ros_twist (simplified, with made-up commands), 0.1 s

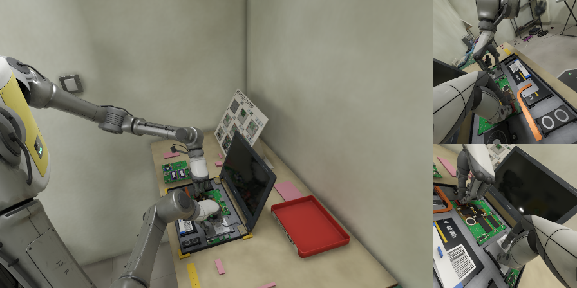R 518 -149 878, 10 2 -100, 98 17 10, 4, tips 16 36 134, 17 66 136, 7 47 80, -11 43 71. L 554 26 880, -9 -1 -100, 19 98 -3, 0, tips 17 -42 133, 18 -58 134, 7 -48 69, -11 -46 61. Base. Camera 248 -741 1602, 40 76 -52, 86 -50 -6

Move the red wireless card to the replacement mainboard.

right_twist: {linear: {x: 0.000, y: 0.000, z: 0.000}, angular: {x: 0.00, y: 0.00, z: 0.00}}
right_gripper: {position: 0.014}
right_thumb: {thumb_x: 0.000, thumb_y: 0.000, thumb_z: 0.000}
right_index: {index_x: 0.000, index_y: 0.000, index_z: 0.000}
right_middle: {middle_x: 0.000, middle_y: 0.000, middle_z: 0.000}
right_ring: {ring_x: 0.000, ring_y: 0.000, ring_z: 0.000}
left_twist: {linear: {x: 0.000, y: 0.000, z: 0.005}, angular: {x: 0.00, y: 0.00, z: 0.00}}
left_gripper: {position: 0.000}
left_thumb: {thumb_x: 0.000, thumb_y: -0.004, thumb_z: -0.009}
left_index: {index_x: 0.000, index_y: 0.000, index_z: 0.000}
left_middle: {middle_x: 0.000, middle_y: 0.000, middle_z: 0.000}
left_ring: {ring_x: 0.000, ring_y: 0.000, ring_z: 0.000}
cmd_vel: {linear: {x: 0.000, y: 0.000}, angular: {z: 0.00}}
